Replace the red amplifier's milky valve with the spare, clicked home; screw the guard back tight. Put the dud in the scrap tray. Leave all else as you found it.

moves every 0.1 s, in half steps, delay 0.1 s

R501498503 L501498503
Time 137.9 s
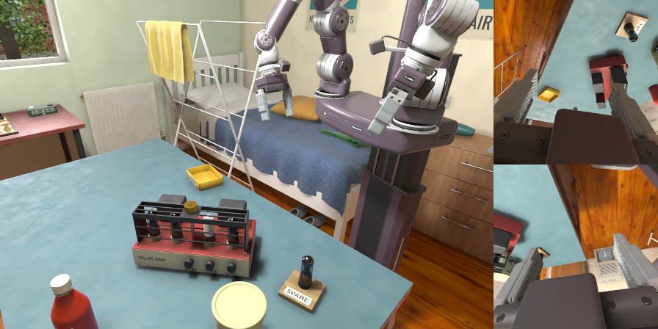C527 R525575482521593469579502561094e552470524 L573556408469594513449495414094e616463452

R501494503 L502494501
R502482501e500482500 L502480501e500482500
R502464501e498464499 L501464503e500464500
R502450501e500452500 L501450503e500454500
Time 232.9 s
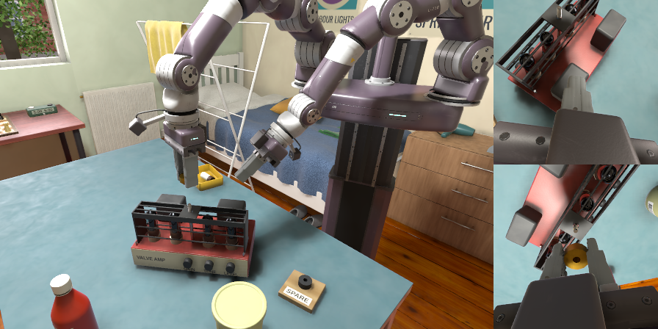C527 R467585395500600500560500420030e505488438 L495594414433571478469500595000e578500437

hold
R504498500
hold
hold
hold
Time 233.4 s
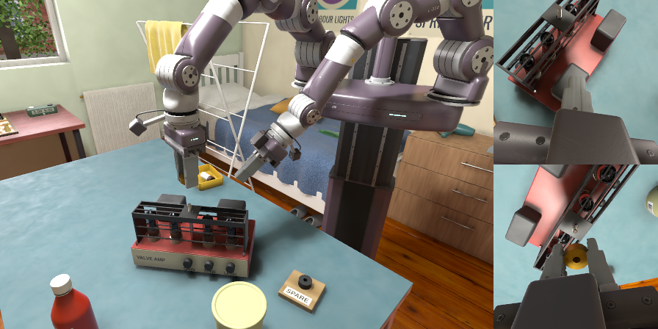C527 R467585394500600500560500420030e505488438 L495594414433571478469500595000e578500437

R506516502500502500500
R504536502
R504548502
R502546501
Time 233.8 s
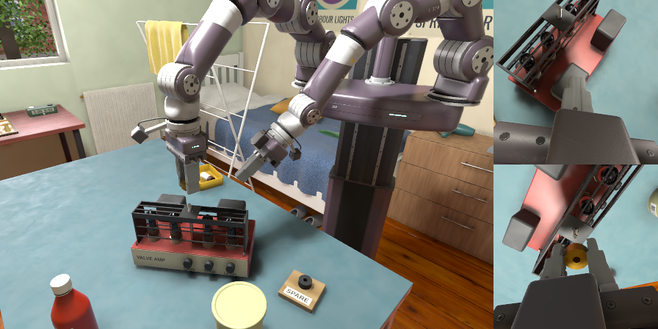C527 R468590395500600500559500420030e505490437 L495594414433571478469500595000e578500437

R502536501
R503524503
R504510502
hold
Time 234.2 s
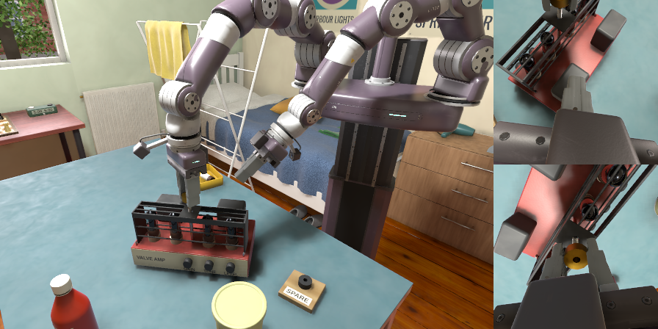C527 R467598395500600500559500420030e503495436 L495594414433571478468500595000e578500437

R504498502
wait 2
R504502502
R504506502
R504508502
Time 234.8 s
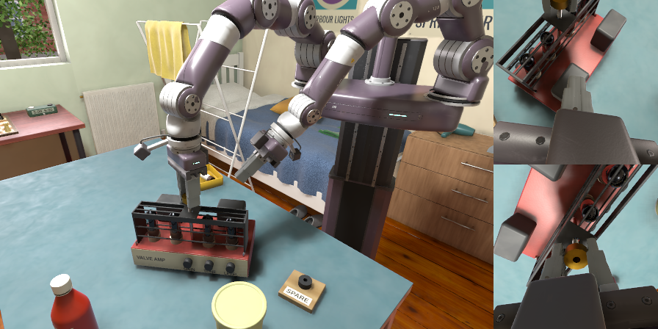C527 R468598395500600500559500420030e503496435 L495594414433571478469500595000e578500437

R502508501
R503508499
R503508499
R504508502
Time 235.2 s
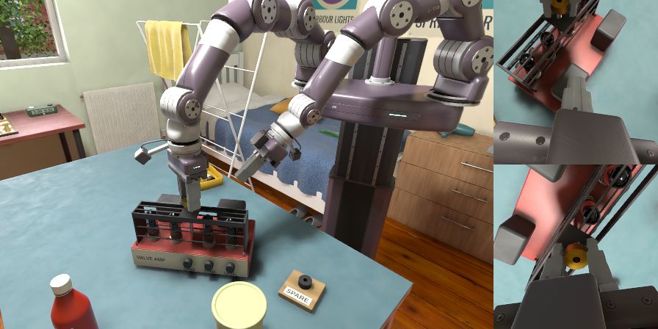C527 R468601395500600500559500420030e503498435 L495594414433571478469500595000e578500437

R504510502
R504510502
R504508502
hold
